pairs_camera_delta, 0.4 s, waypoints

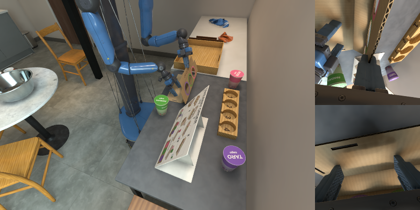R 152 -112 1165, 59 69 42, 37 -69 63, 94. L 211 -276 1091, 19 97 16, 83 -7 -56, 2. Base. Camera 792, -6 -69 -72

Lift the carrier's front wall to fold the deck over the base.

R: position x=+19 y=+12 z=+1 rotation rx=+0.2 ry=+0.0 rz=+0.3 | L: position x=-40 y=-6 z=+16 rotation rx=-5.3 ry=+9.7 rz=-8.3 grip=-2 | base forward=+0 left=+0 turn_left=+0.0
